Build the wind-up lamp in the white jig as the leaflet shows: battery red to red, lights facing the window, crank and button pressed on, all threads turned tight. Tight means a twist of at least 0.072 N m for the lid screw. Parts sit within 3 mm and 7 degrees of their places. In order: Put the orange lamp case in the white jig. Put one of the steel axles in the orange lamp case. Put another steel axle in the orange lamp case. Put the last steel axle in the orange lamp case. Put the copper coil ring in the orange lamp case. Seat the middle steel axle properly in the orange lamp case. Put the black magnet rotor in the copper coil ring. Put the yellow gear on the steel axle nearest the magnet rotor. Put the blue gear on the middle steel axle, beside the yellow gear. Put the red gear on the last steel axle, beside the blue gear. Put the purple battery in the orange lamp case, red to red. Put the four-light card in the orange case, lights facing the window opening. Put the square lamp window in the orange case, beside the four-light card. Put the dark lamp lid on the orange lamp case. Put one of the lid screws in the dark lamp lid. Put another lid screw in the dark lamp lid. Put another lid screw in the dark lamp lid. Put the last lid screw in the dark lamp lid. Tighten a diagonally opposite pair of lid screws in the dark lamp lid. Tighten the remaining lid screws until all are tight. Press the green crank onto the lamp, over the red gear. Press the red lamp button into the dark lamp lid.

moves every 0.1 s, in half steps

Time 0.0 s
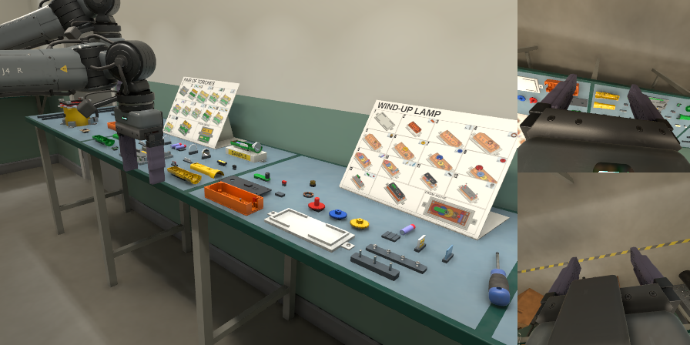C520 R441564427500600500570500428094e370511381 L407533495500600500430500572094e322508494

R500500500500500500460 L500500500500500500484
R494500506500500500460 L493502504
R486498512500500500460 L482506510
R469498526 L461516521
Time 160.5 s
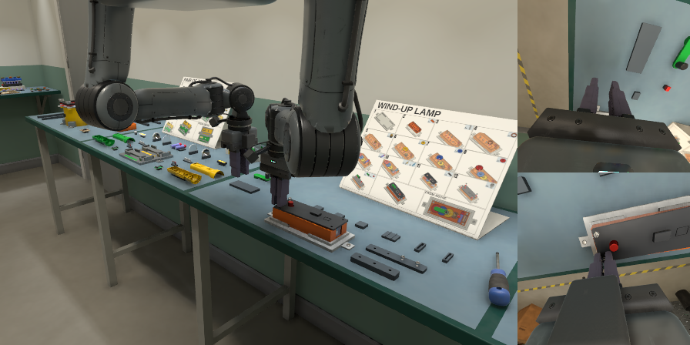C520 R512598467500600501570501428008e519533377 L487591501500600500571500570023e422531441

R501506493
R498506492
R498506492
R496506493
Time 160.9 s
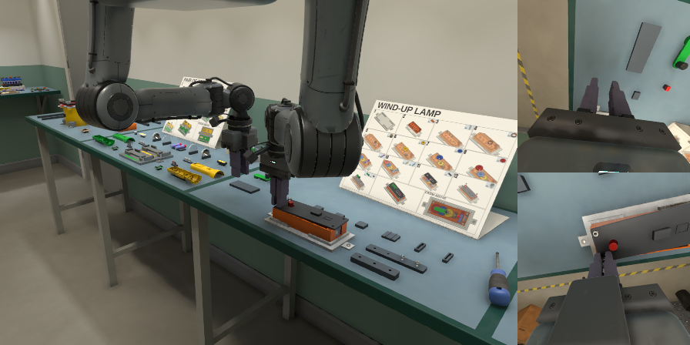C520 R512598467500600501569500428008e519533376 L487591501500600500571500570023e422531441

R496506493
hold
R495506496
R495506496
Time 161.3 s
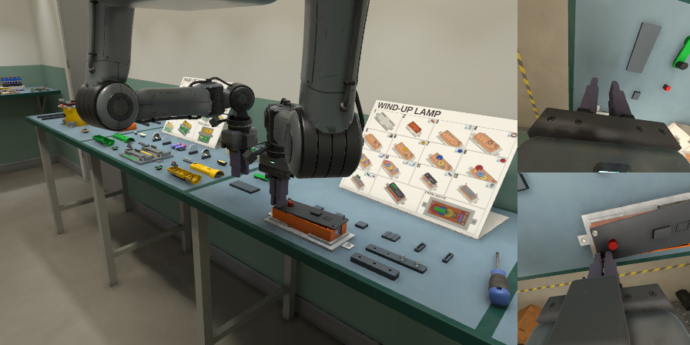C520 R512598466500600500569500428008e519533376 L487591501500600500571500570023e422531441

R494506497
hold
R492506498
R491506496
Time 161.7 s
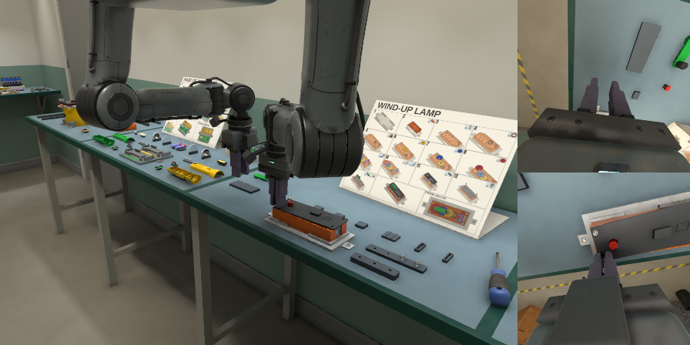C520 R511598466500600500569500428008e519533376 L487591501500600500571500570023e422531441

R489506497
R492506498
R492506498
hold
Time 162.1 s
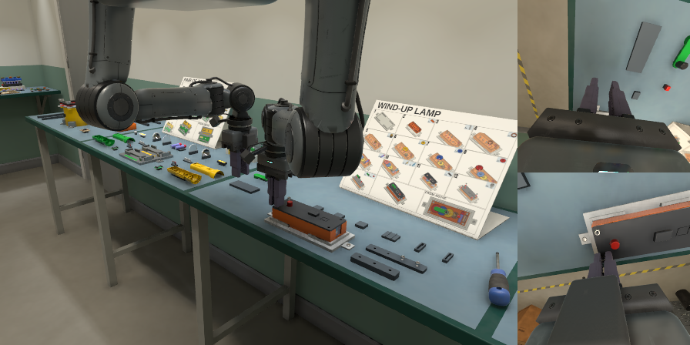C520 R511598466500600500569500428008e519533377 L487591501500600500571500570023e422531441

R493506499
R494506501
hold
R494506501
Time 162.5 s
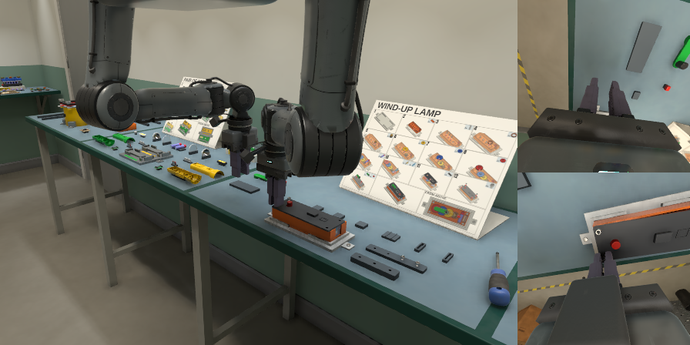C520 R510598467500600500569500428008e519533377 L487591501500600500571500570023e422531441

R494504501
R496504500
R496506502
R498506501
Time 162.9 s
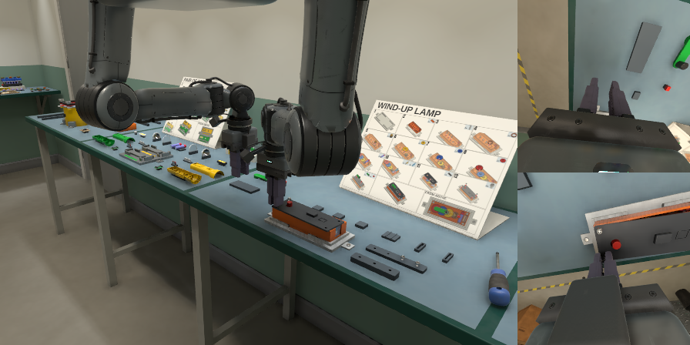C520 R510598467500600500569500428008e519533378 L487591501500600500571500570023e422531441

R499504503
R501504502
R505504502
R506506503
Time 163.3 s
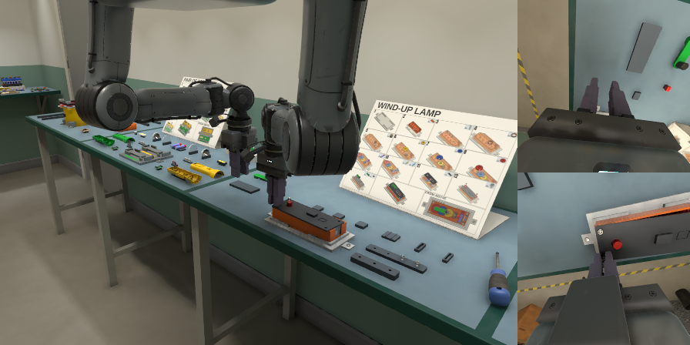C520 R511598468500600500569500428008e519533378 L487591501500600500571500570023e422531441

R507506501
R508504498
R508504498
R505506497
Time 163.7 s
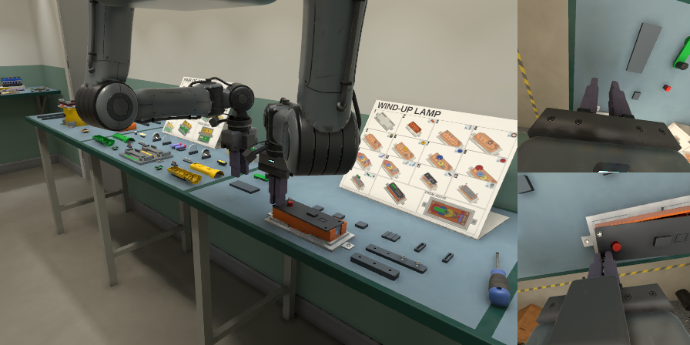C520 R512598468500600500569500428008e519533378 L487591501500600500571500570023e422531441

R504506495
R505506493
hold
R502506492
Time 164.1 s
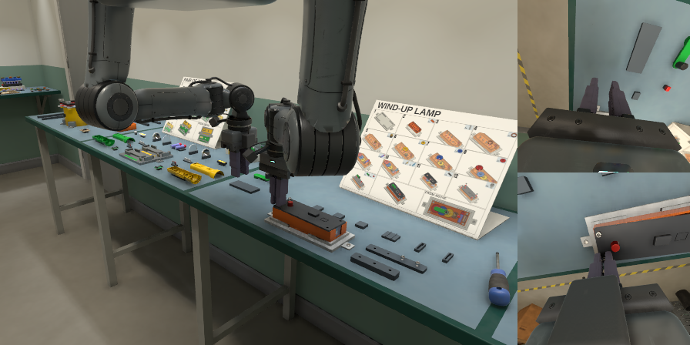C520 R512598468500600501569501428008e519533378 L487591501500600500571500570023e422531441

R501506490
R501506490
R500506491
R498506492
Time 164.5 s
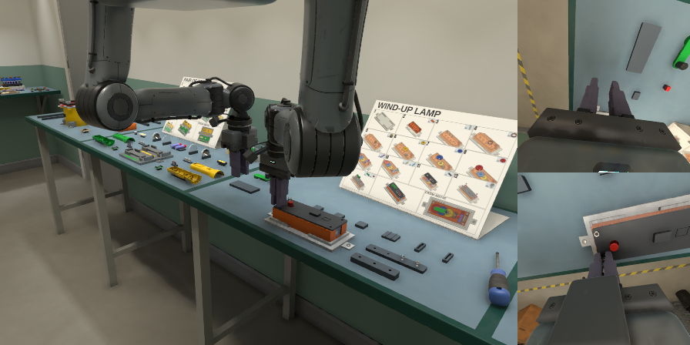C520 R512598467500600501569501428008e519533377 L487591501500600500571500570023e422531441

R494506494
R494506497
R495506498
R494506501498502501500
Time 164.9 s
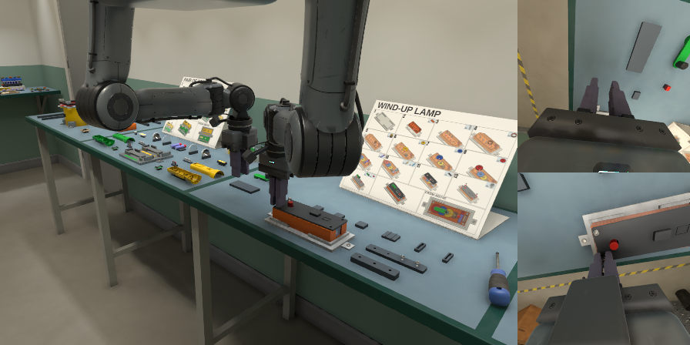C520 R512598467500600500569500428008e519533377 L487591501500600500571500570023e422531441

R494506501500504500500
R496504502500500500500
R498504501501494502500
R498504501501494502500
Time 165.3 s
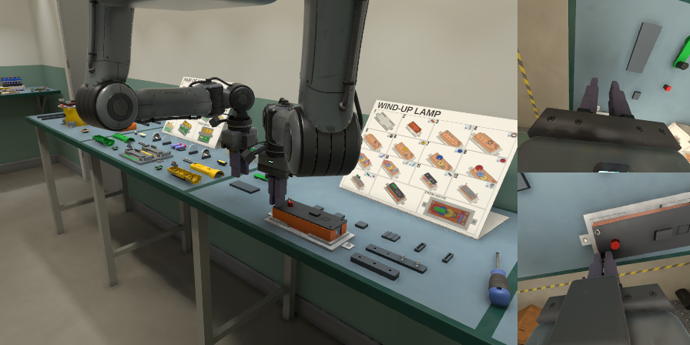C520 R511598467500600500570500428008e519533377 L487591501500600500571500570023e422531441

hold
R500504500500504500500
R501504502500508500500
R501504502500504500500
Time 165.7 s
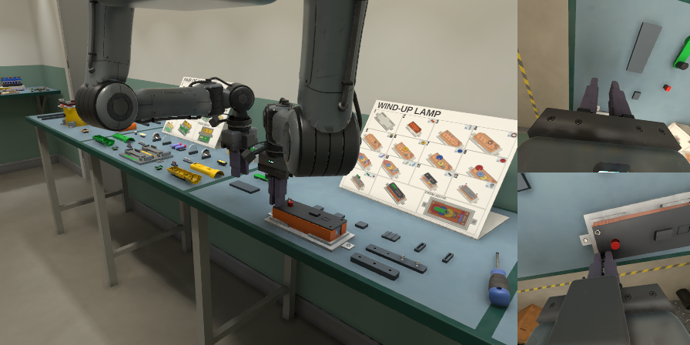C520 R511598467500600500569500428008e519533377 L487591501500600500571500570023e422531441

R501506502500496500500
R503504501500492500500
hold
R504504498500502500500
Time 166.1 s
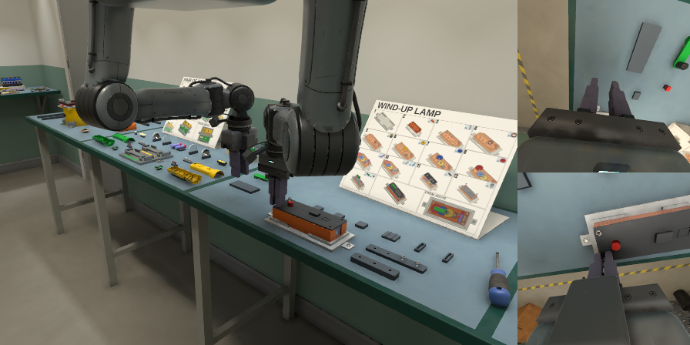C520 R511598467499600500571500429008e519533378 L487591501500600500571500570023e422531441

R500502500500506500500
R498502501
R500504500
R500506500
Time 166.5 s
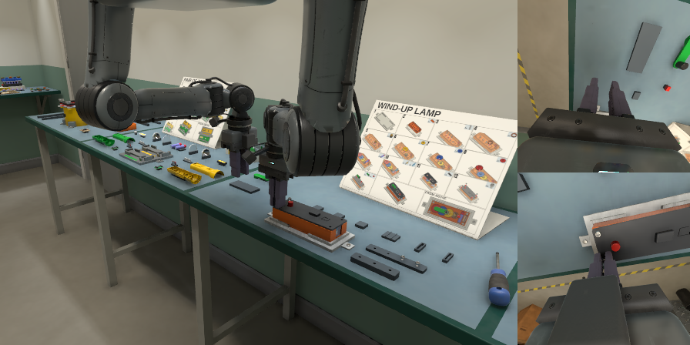C520 R511599467499600500569500428008e518533378 L487591501500600500571500570023e422531441

R499506498
R499508498
hold
R499506498
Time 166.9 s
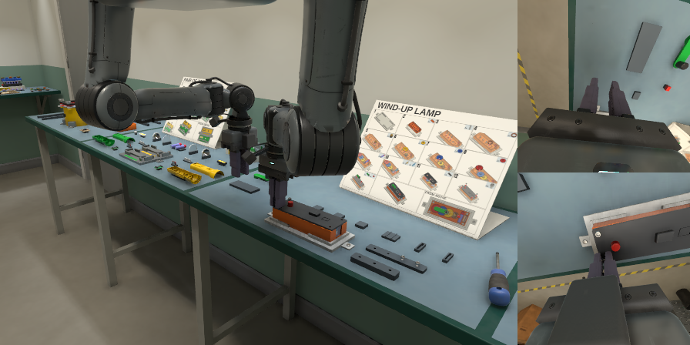C520 R511599467500600500569500428008e519533378 L487591501500600500571500570023e422531441

hold
R499504498
R501504497
hold
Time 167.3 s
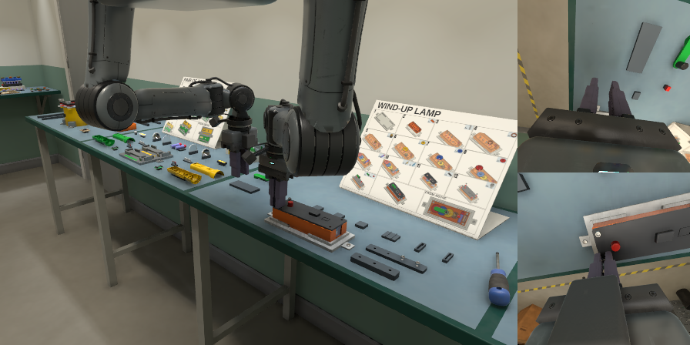C520 R511599467499600500569500428008e518533378 L487591501500600500571500570023e422531441

R498504496
R498506496
R499506498
hold
R497504499
R500504500
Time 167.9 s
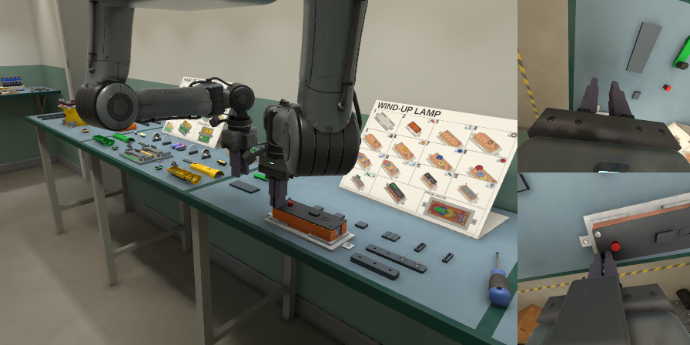C520 R511599467500600500569500427008e519533378 L487591501500600500571500570023e422531441

R501506502
R502506499
R504504498
R504504498499500498500
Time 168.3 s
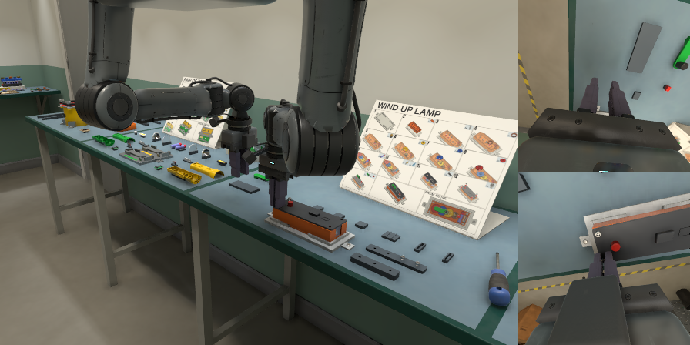C520 R512599467499600500569500428008e518533378 L487591501500600500571500570023e422531441

R503504496
R503504494
R502506492
R501506493
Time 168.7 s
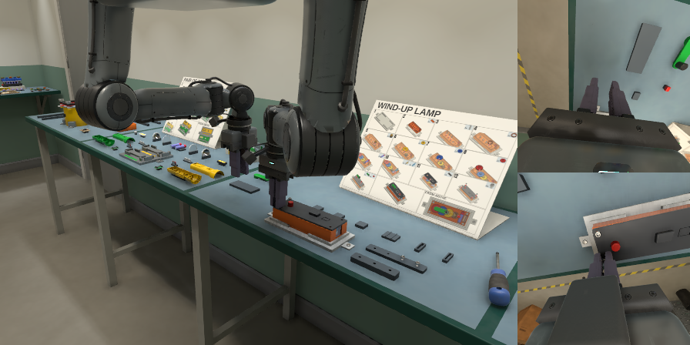C520 R512599467500600500569500428008e519533377 L487591501500600500571500570023e422531441

R498506492
hold
R498506492
R495506496
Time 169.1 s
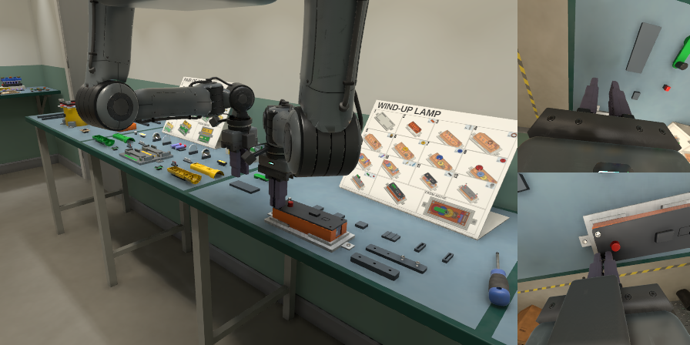C520 R511599467500600500569500428008e519533377 L487591501500600500571500570023e422531441

hold
hold
R495506498
R494506501
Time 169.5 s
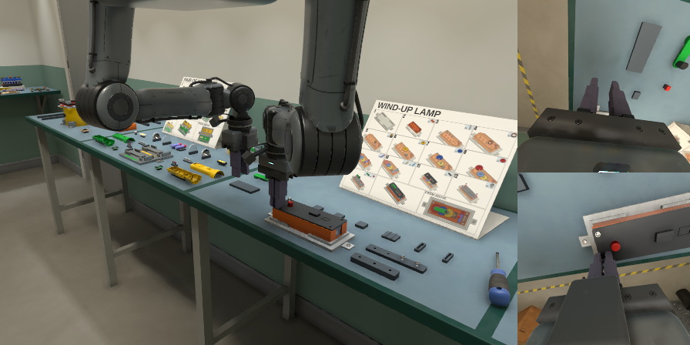C520 R511599467500600500569499427008e519533378 L487591501500600500571500570023e422531441

hold
hold
R496506500
R498500501500500500500
hold
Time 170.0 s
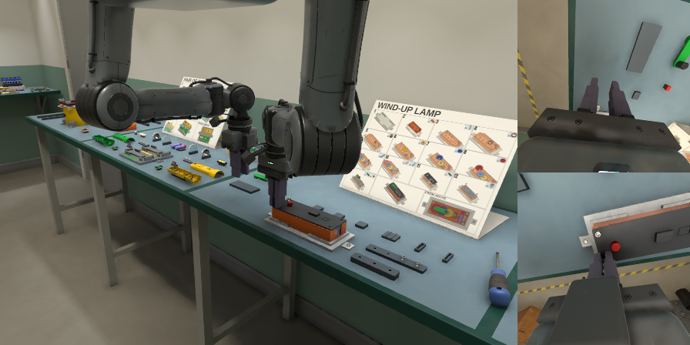C520 R511599467501600499569499427008e519533378 L487591501500600500571500570023e422531441

hold
hold
R500500500
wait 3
R500500500500500500510
R500500500500500500507
hold
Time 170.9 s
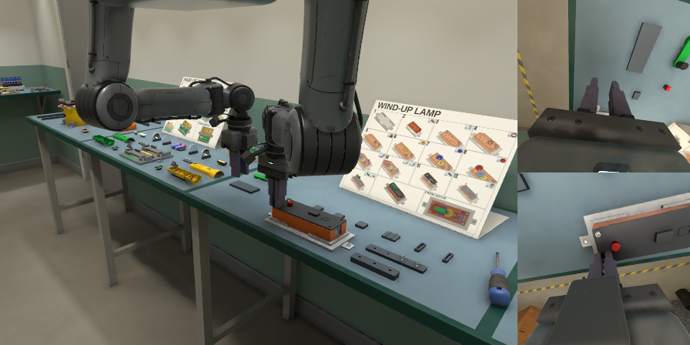C520 R511599467501600500569499427008e519533378 L487591501500600500571500570023e422531441

hold
hold
hold
R497490499500498500500
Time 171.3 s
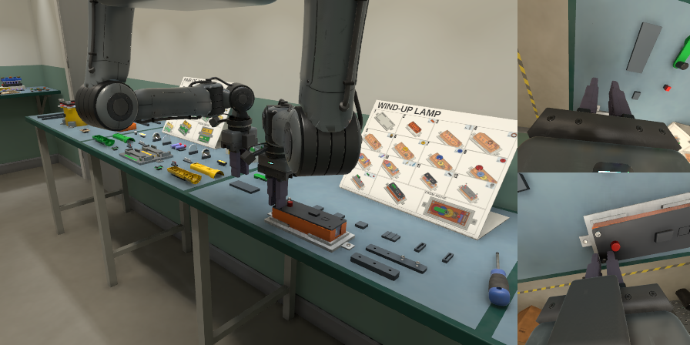C520 R511599467501600499569499428015e519533378 L487591501500600500571500570023e422531441

R499482498501498502511
R512482489
R529486478
R552490461
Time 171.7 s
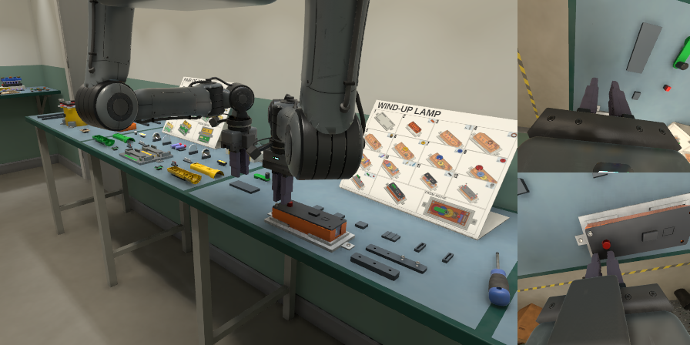C520 R516595464500600500570500428017e519533375 L487591501500600500571500570023e422531441

R570494448
R576496443
R576498443
R576500443
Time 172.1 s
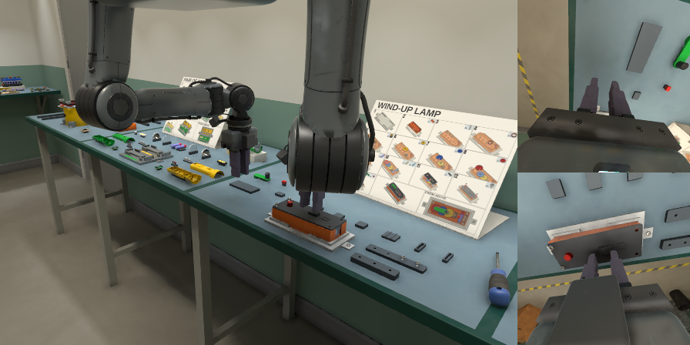C520 R532594451500600500570500428026e518533363 L487591501500600500571500570023e422531441

R576502443
R576504443
R576504443
R576504443500498500500
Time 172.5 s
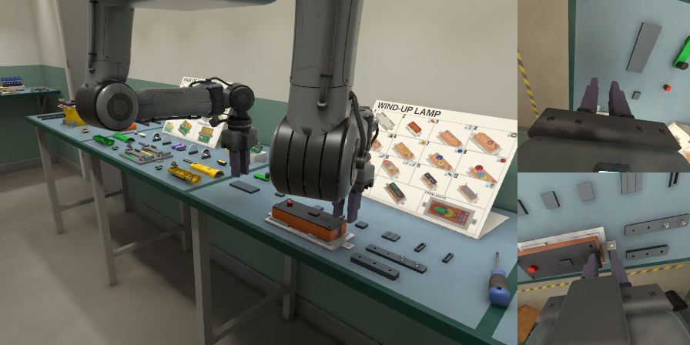C520 R550595438499600500570500428026e513532357 L487591501500600500571500570023e422531441

R575506446
R574520444
R574530444
R570534448
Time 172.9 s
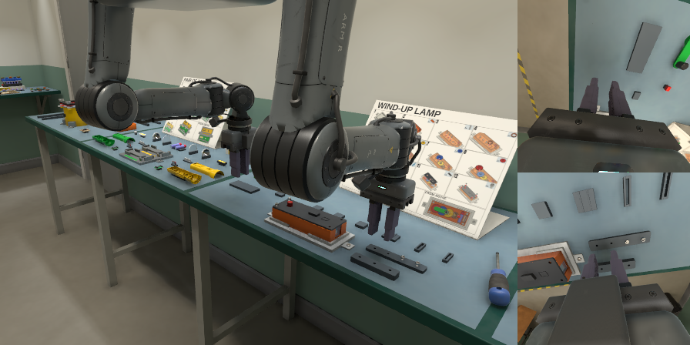C520 R566600426499600500570501429026e509532357 L487591501500600500571500570023e422531441

R560530456
R541522471
R523514483
R510508493
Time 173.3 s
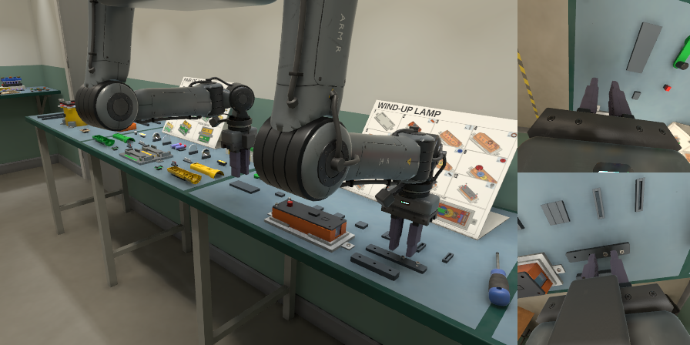C520 R574604420499600500570501429026e510532359 L487591501500600500571500570023e422531441

hold
hold
hold
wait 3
R500508500
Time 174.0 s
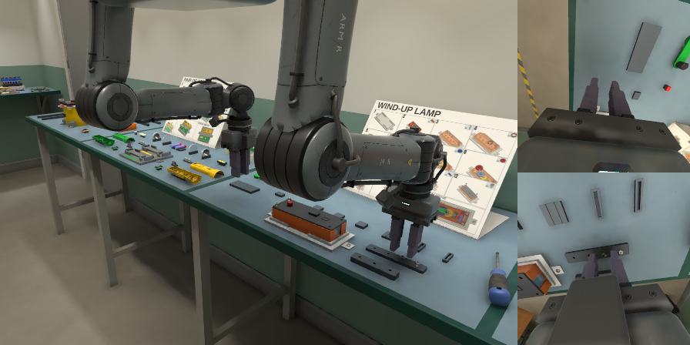C520 R574604420500600500570500429026e510532359 L487591501500600500571500570023e422531441

R502518499
R503520501
R501516502
hold
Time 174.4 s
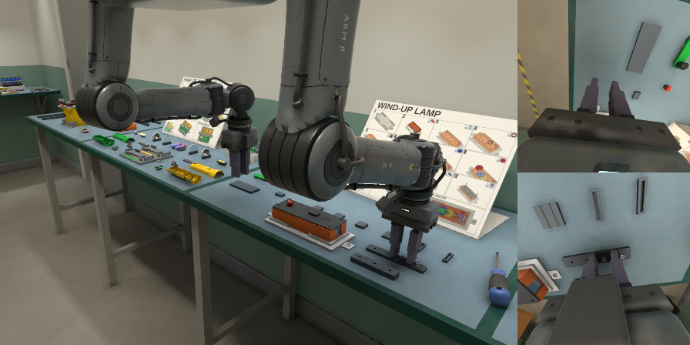C520 R575608420499600500570500429026e512532359 L487591501500600500571500570023e422531441

R500502500500502500500
R502500499500502500474
hold
hold
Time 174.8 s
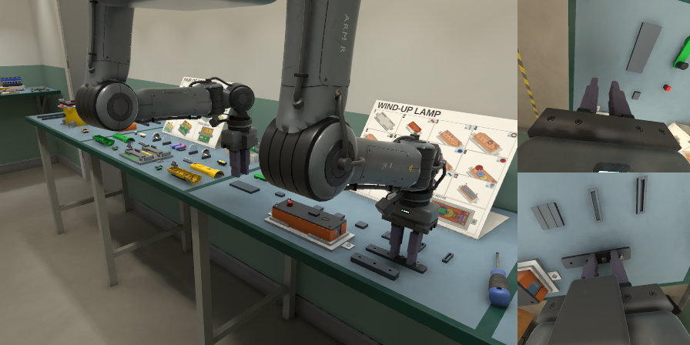C520 R575608420499600500570500428021e512532359 L487591501500600500571500570023e422531441

hold
hold
hold
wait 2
R500490500
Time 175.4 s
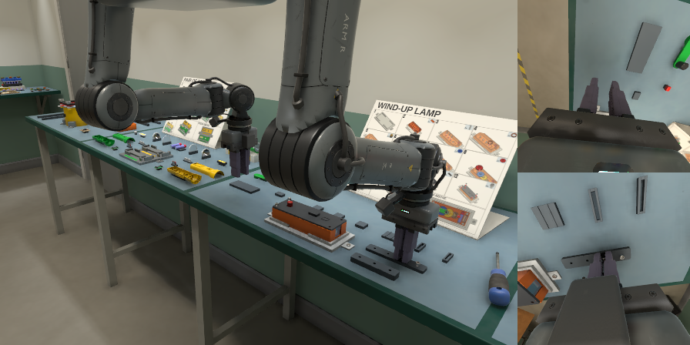C520 R575608420499600500570500428008e512532359 L487591501500600500571500570023e422531441

R498478501
R488474511
R477472521
R464464538
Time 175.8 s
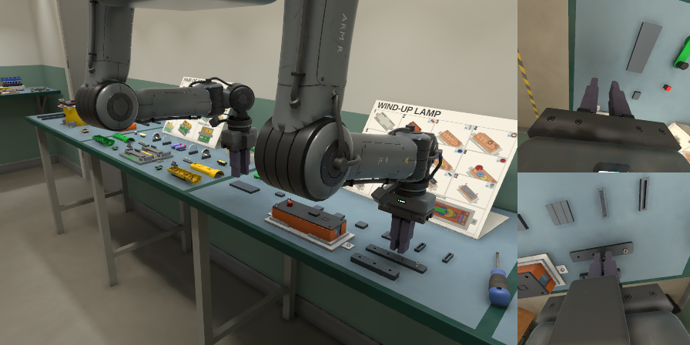C520 R572603422500600500570500428008e510532359 L487591501500600500571500570023e422531441

R452456551
R445464555
R445476555
R446482556
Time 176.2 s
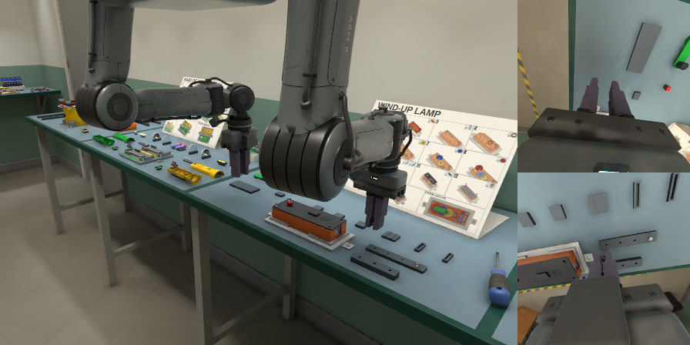C520 R561595434500600500570500428008e512532358 L487591501500600500571500570023e422531441

R448484555
R451492549
R457500542
R471504530
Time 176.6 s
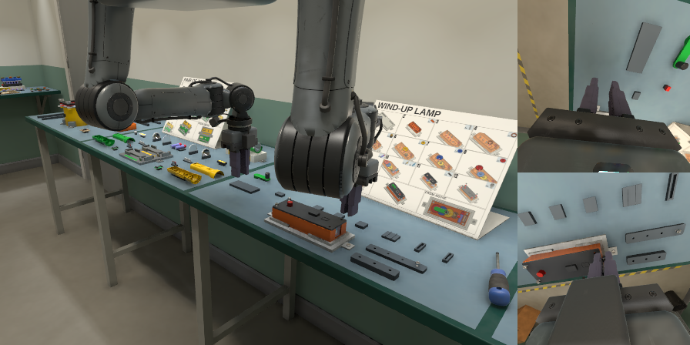C520 R550593445500600500570500428008e516533361 L487591501500600500571500570023e422531441

R484504518
R495510507
R498516501
R500512500
